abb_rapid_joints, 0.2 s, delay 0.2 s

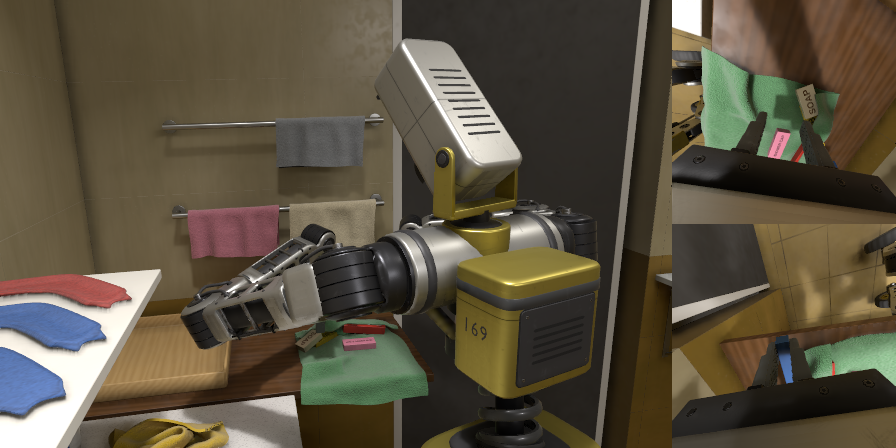R joints 82 39 -90 93 76 -79 -20, 513 -171 71, 18 0 -98, -95 26 -17, 17. L joints 62 35 -63 114 62 -101 -34, 431 115 103, 21 -4 -98, 96 -20 21, 47. Torso joints 411. Base. Camera -529 501 571, 89 -41 -23, -42 -91 -3
T_ROB_R: MoveAbsJ [82.4,38.9,-90.3,92.8,75.5,-79.2,-19.8], vmax, fine, tool0;
T_ROB_R: g_MoveTo 16.9;
T_ROB_L: MoveAbsJ [62.1,35.0,-62.7,113.8,62.2,-101.3,-33.9], vmax, fine, tool0;
T_ROB_L: g_MoveTo 46.8;
Set_torso [411.3];
Set_base [0.0,0.0,0.0];

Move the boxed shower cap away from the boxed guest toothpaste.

T_ROB_R: g_MoveTo 10.2;
T_ROB_L: MoveAbsJ [63.7,21.2,-67.1,102.1,60.8,-102.0,-33.7], vmax, fine, tool0;
